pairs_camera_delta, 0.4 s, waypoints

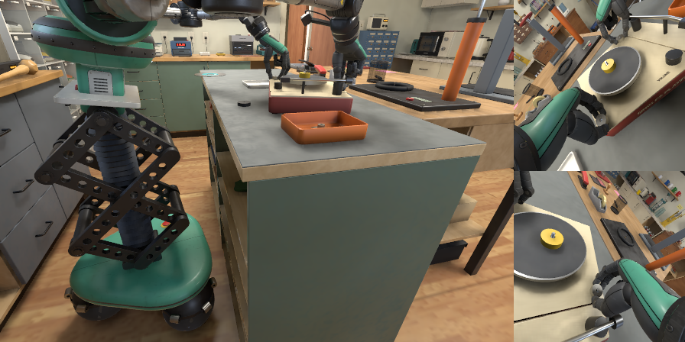R 245 -252 759, -2 89 46, 60 -36 72, 17, tips 13 30 123, 24 63 125, 6 62 125, -10 40 62, -21 40 56. L 68 -349 932, -3 88 48, -99 -11 13, 17, tips 16 -30 124, 24 -61 125, 6 -63 125, -10 -40 61, -21 -40 56. Base. Camera 1057, 1 -88 -47

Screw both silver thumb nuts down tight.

R: position x=-1 y=+0 z=+1 rotation rx=-0.6 ry=+36.0 rz=+18.7 grip=-15 thumb thumb_x=+7 thumb_y=+25 thumb_z=-9 index index_x=-2 index_y=-13 index_z=-5 middle middle_x=-1 middle_y=-14 middle_z=-6 ring ring_x=+0 ring_y=+0 ring_z=-4 little little_x=+0 little_y=+0 little_z=-2 | L: position x=+1 y=+0 z=+0 rotation rx=-1.5 ry=+36.0 rz=+18.9 grip=-15 thumb thumb_x=+1 thumb_y=-27 thumb_z=-11 index index_x=-2 index_y=+13 index_z=-5 middle middle_x=+0 middle_y=+13 middle_z=-6 ring ring_x=+0 ring_y=+0 ring_z=-3 little little_x=+0 little_y=-1 little_z=-3
